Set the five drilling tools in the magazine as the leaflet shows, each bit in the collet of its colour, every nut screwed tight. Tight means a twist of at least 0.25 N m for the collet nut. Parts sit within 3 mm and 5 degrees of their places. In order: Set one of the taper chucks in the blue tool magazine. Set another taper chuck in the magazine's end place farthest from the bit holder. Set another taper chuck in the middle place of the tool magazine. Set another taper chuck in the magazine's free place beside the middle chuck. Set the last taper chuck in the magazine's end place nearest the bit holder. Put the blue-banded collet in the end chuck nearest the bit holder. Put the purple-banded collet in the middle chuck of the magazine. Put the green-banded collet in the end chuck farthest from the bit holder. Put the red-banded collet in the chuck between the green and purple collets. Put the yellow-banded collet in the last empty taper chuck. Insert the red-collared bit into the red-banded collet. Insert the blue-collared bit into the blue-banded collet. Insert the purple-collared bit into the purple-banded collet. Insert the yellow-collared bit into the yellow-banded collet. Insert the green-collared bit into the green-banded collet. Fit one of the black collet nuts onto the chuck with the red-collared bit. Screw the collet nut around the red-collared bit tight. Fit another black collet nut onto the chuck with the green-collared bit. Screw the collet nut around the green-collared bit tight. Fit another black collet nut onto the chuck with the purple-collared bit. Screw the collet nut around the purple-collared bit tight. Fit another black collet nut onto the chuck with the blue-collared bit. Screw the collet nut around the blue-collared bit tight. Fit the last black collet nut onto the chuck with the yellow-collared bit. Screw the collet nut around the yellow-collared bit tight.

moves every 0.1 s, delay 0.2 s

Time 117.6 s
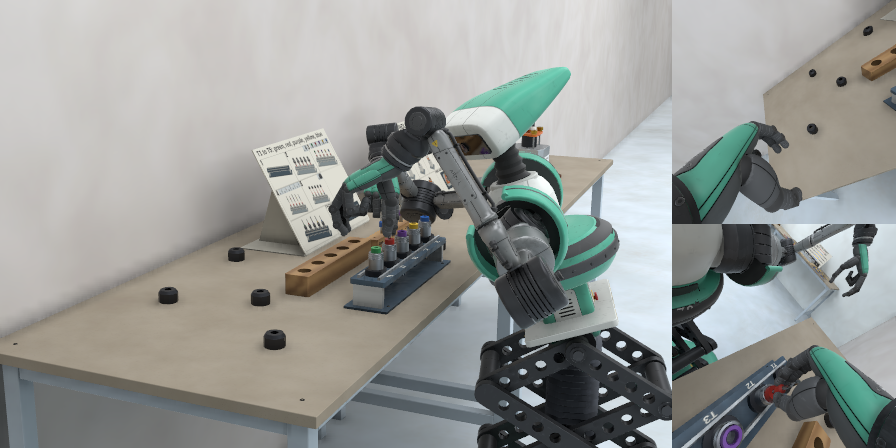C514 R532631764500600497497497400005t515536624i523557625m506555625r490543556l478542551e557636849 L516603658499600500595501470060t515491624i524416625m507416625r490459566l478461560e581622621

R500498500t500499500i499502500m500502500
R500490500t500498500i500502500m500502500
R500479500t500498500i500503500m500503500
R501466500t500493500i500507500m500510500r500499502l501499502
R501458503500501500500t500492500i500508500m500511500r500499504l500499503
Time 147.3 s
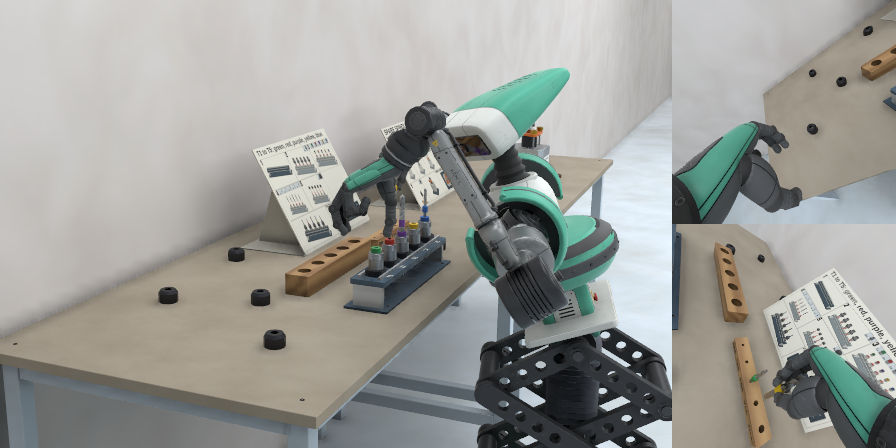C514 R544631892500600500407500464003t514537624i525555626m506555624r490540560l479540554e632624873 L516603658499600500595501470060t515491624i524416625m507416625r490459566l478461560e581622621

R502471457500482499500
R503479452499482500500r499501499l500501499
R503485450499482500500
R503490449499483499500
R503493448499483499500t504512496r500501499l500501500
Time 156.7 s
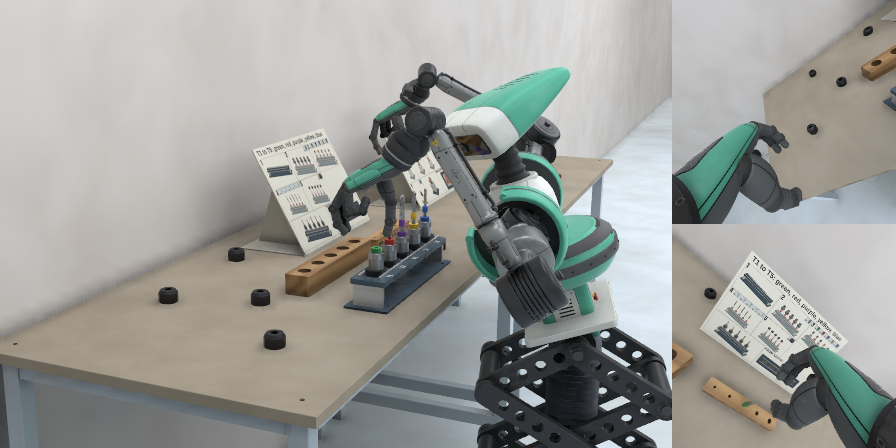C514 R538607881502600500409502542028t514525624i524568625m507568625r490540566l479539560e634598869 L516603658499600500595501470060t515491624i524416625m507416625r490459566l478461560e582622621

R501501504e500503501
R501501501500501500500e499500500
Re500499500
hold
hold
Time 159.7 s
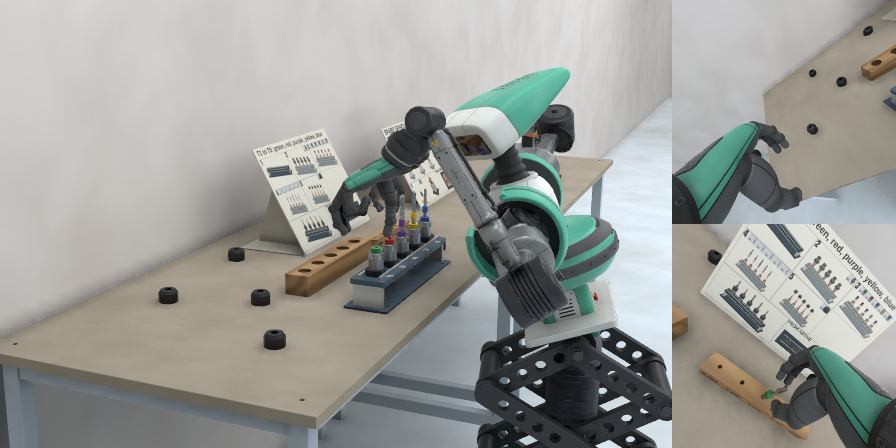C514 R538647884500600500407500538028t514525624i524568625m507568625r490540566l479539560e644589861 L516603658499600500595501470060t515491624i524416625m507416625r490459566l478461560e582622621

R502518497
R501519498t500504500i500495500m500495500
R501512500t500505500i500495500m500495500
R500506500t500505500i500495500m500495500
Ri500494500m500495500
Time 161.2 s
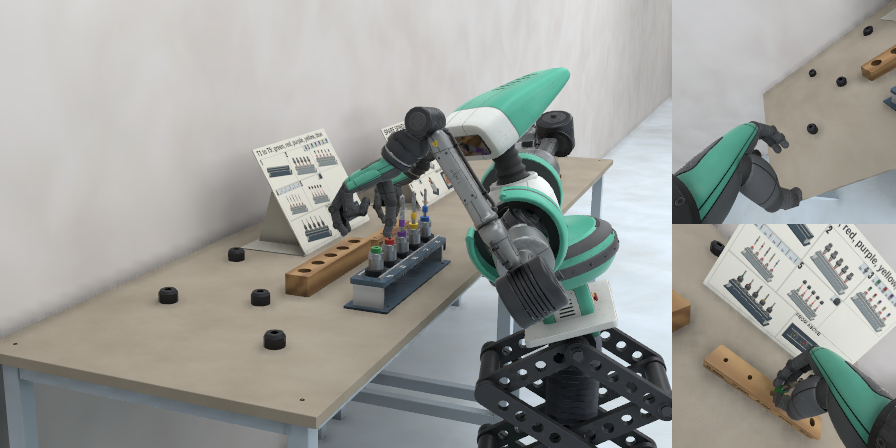C514 R538654884500600500407500538005t515536624i524555626m506556625r490540563l479539557e644593863 L516603658499600500595501470060t515491624i524416625m507416625r490459566l478461560e582622621

Ri498493498r500500497l500500498e503521505
Rt501511496r500500497l500500498e502519504
R501500500m500494497l500500498e501519504
R501496499t501512496r500501498l500501498e500515503
R500489500e500507502
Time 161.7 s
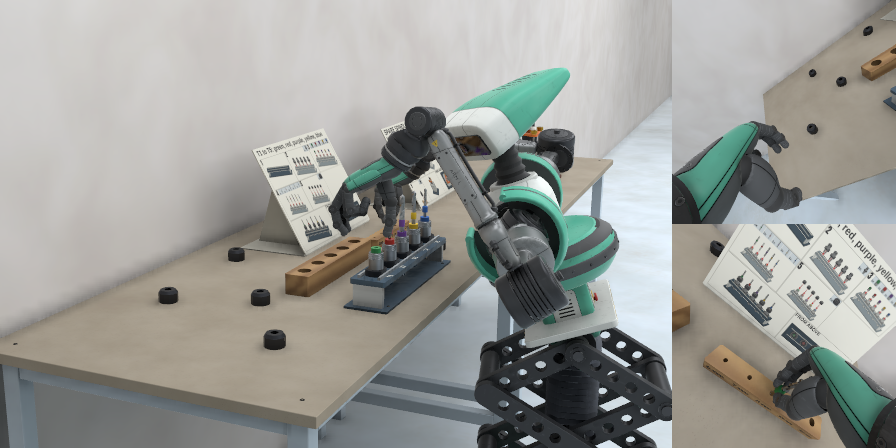C514 R538654884500600500407500538005t515536624i524555626m506556626r490540559l479540554e646605866 L516603658499600500595501470060t515491624i524416625m507416625r490459566l478461560e582622621

R500480500e497503502
R500470500r499501499l500501499
R499468489500497500500
R497470470500492500500
R496475455500488500500r500501499
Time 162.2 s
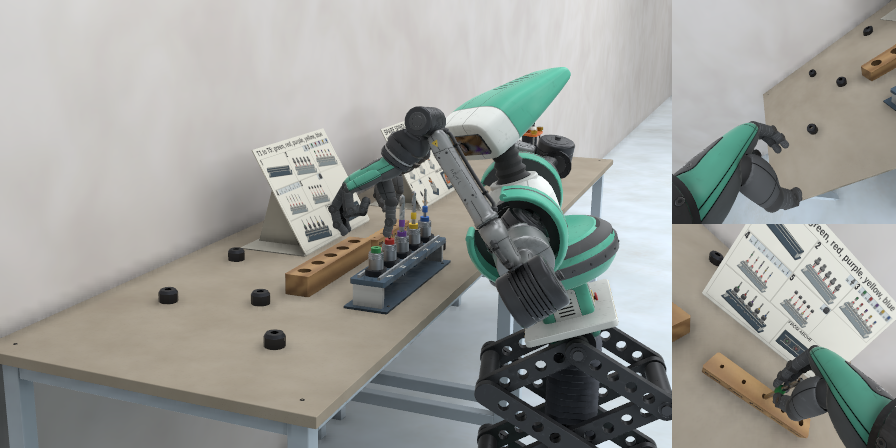C514 R538645883500600500407500537005t515535624i524555626m507556625r490541557l479541551e645609867 L516603658499600500595501470060t515491624i524416625m507416625r490459566l478461560e582622621

R495478450500486500500
R495479449500486500500
R495480448499486500500
R495480448499486499500
R495480448499486499500
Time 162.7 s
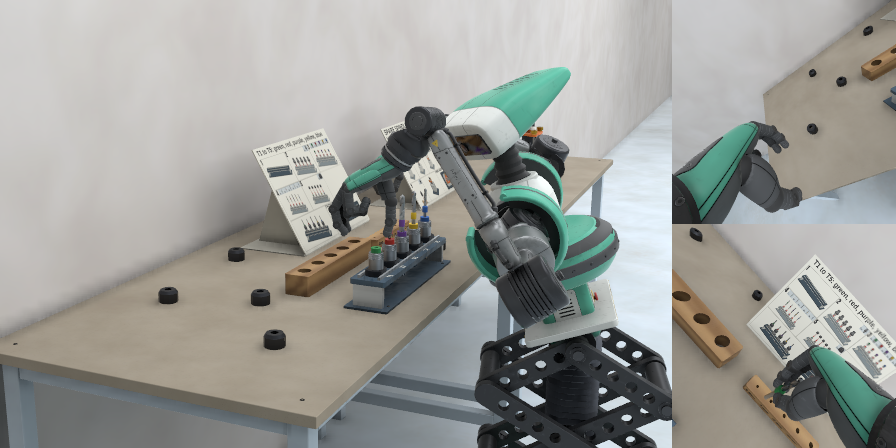C514 R536632859499600501401499516005t515535624i524555626m507555625r490542556l478541551e641610869 L516603658499600500595501470060t515491624i524416625m507416625r490459566l478461560e582622621

R495480448499487500500
R495480449500487500500
R495480449500486500500
R495480449499486500500e441506502
R495479449499486500500e440500496
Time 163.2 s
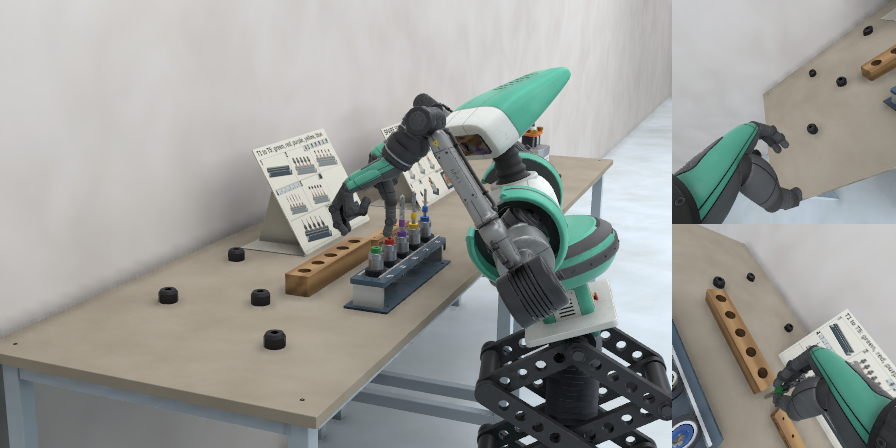C514 R533621831500600501400500490005t515535624i524555626m507555625r490542556l478541551e621614875 L516603658499600500595501470060t515491624i524416625m507416625r490459566l478461560e582622621

R495479449500486500500e440496491
R495480448500487500500e440493485
R495480449499487500500e444490480
R495481449499486500500e453484478
R495481448500486500500e458479475
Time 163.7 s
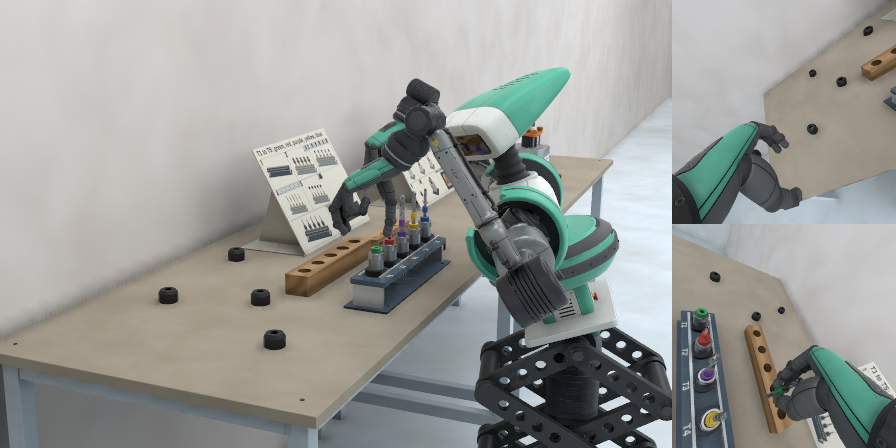C514 R530610804500600500406500466005t515535624i524555626m507555625r490542556l478541551e589614872 L516603658499600500595501470060t515491624i524416625m507416625r490459566l478461560e582622621

R496483448500487500500e460480471
R496486447499487500500e463484469
R495489447499487500500
R495493446499486500500
R495503447499486501500
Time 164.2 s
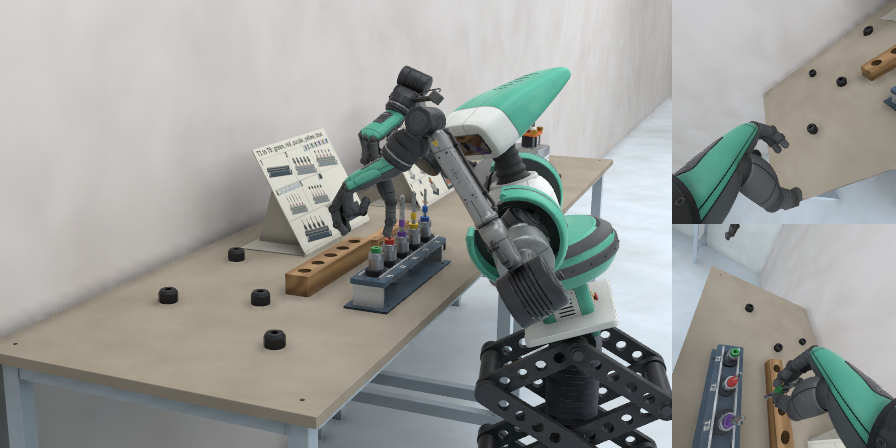C514 R528602778500600501416501445005t515535624i524555626m507555625r490542556l478541551e565605858 L516603658499600500595501470060t515491624i524416625m507416625r490459566l478461560e582622621

R495513449499487501500
R496525457499487500500
R497537469499487500500
R498540481499486501500
R500534492499486501500
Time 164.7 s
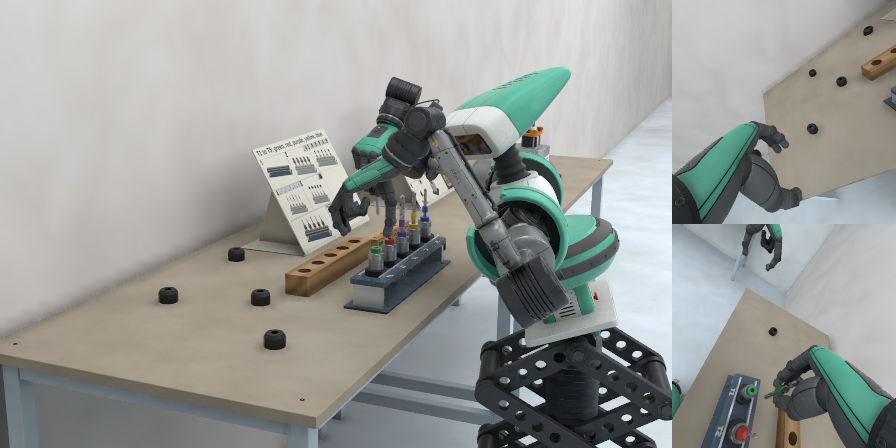C514 R525608749501600500434501424005t515535624i524555626m507555625r490542556l478541551e551603840 L516603658499600500595501470060t515491624i524416625m507416625r490459566l478461560e582621621

R501522498499490500500
R500509500499495500500
hold
hold
hold
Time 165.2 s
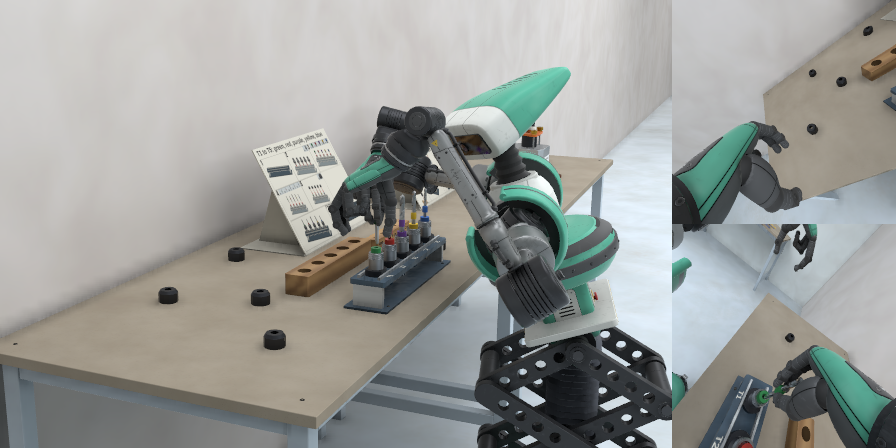C514 R525621746500600500449500414005t515535624i524555626m507555625r490542556l478541551e549614840 L516603658499600500595501470060t515491624i524416625m507416625r490459566l478461560e582622621

R500501501499500500500
R499503501496500501500
R499504501496501501500
R500505501498501500500
R501506500
R500506500
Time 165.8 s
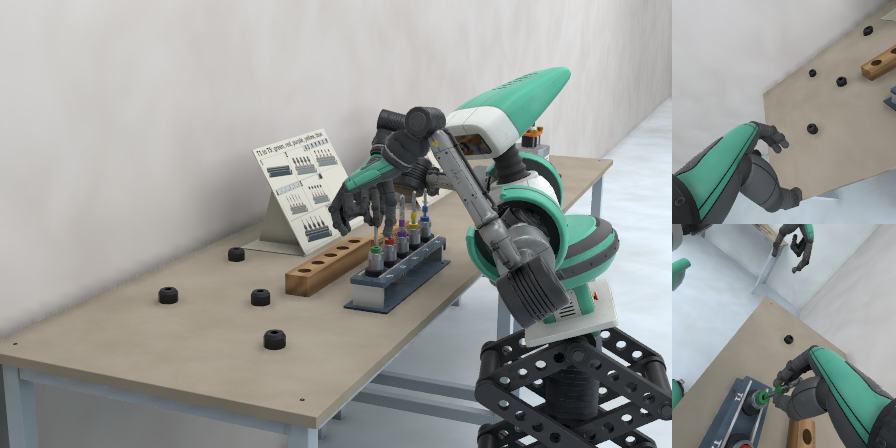C514 R524622746499600496448496415005t515535624i524555626m507555625r490542556l478541551e550616842 L516603658499600500595501470060t515491624i524416625m507416625r490459566l478461560e582622621

R500505500
R500505500
R500505500
R500506500
R501506500
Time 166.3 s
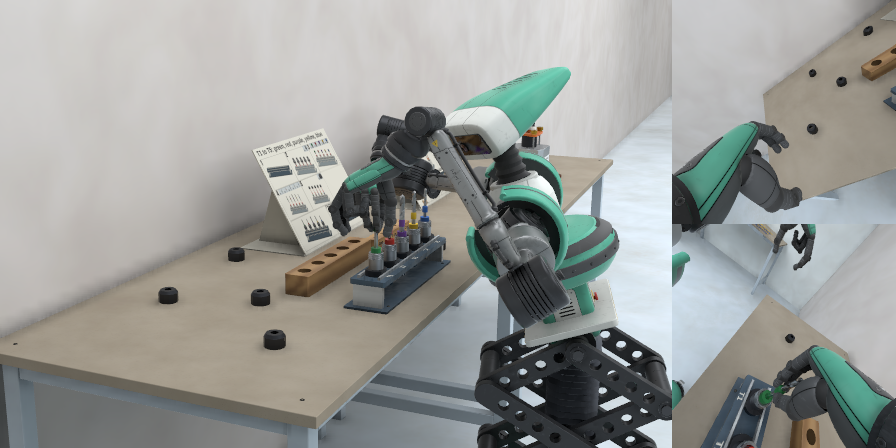C514 R524625746500600495448496415005t515535624i524555626m507555625r490542556l478541551e550618842 L516603658499600500595501470060t515491624i524416625m507416625r490459566l478461560e582622621

R501505500
R500505500
R500505500
R500506500
R500505500
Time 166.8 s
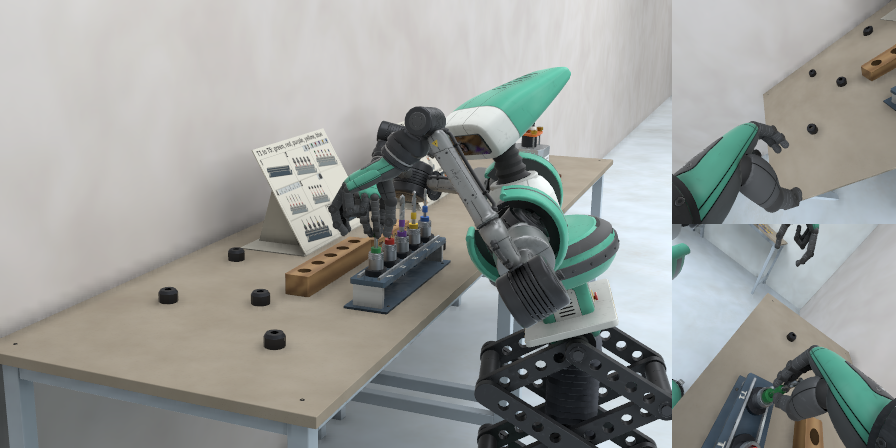C514 R524628746499600495448496415005t515535624i524555626m507555625r490542556l478541551e550620843 L516603658499600500595501470060t515491624i524416625m507416625r490459566l478461560e582622621

R500505500
R501504500
hold
R500499500t501511497i499493497r500501500
hold
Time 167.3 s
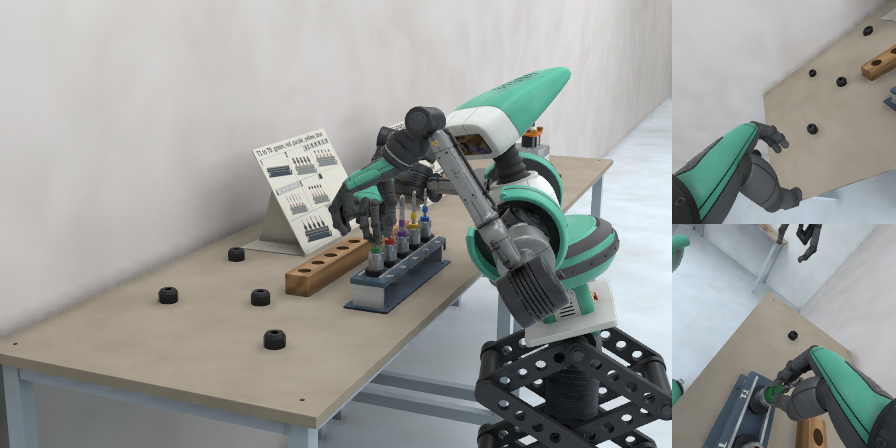C514 R524631746499600495448496415005t515535624i524555626m507555625r490542556l478541551e551622844 L516603658499600500595501470060t515491624i524416625m507416625r490459566l478461560e582621621

R500500500
hold
hold
hold
R500500500500499500500t501509497i498496498m499496498
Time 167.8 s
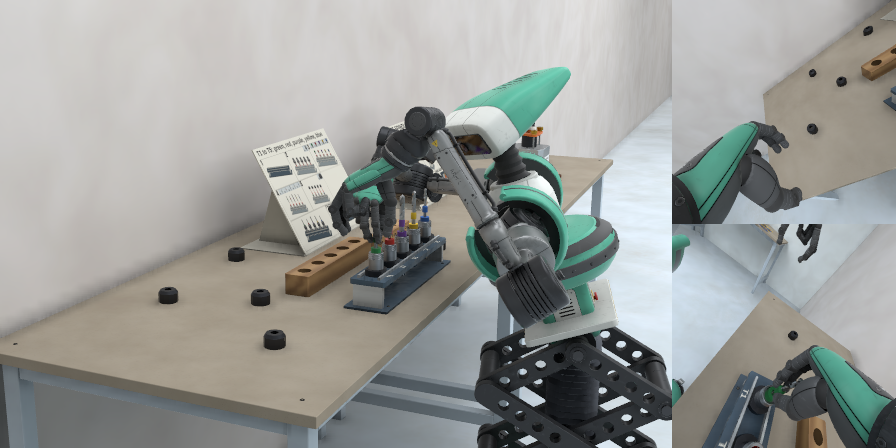C514 R524631746499600495448496415005t515535625i525554625m507555625r490543556l478541551e551622844 L516603658499600500595501470060t515491624i524416625m507416625r490459566l478461560e582622621

Rt500503499i499499499m500499499
Rt500499500i500501500m500501500
R501499500t500498500
R501493500t500498500i500501500m500502500
R500486500t500498500i500502500m500503500
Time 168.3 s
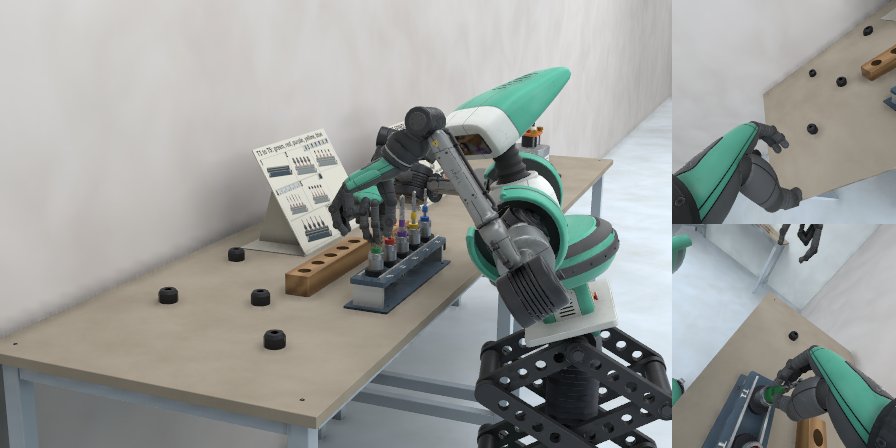C514 R524631746499600495449496414006t515535624i524555625m506556625r490543556l478541551e551622844 L516603658499600500595501470060t515491624i524416625m507416625r490459566l478461560e582622621

R500477500t500495500i500507500m500507500r500499501l500499501
R500471500t500490500i500513500m500511500r500498504l501498503
R500468500t500486500i500516500m500515500r500499503l500498505
R498471502500501500500t500484500i499517500m500516500r500499507l500499503
R486486515500507500500t500486500i499515500m500515500r500499505l500500502
